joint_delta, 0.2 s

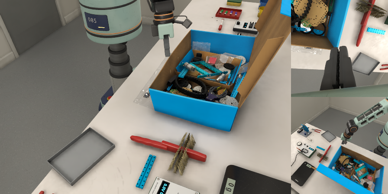R joints -61 54 -18 75 20 38 100, 506 553 258, 21 18 -96, 85 45 27, 2. Torso joints 249. Camera 1217 836 760, -66 -36 -66, -43 90 -6

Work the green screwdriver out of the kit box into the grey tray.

R440552419396527540708504
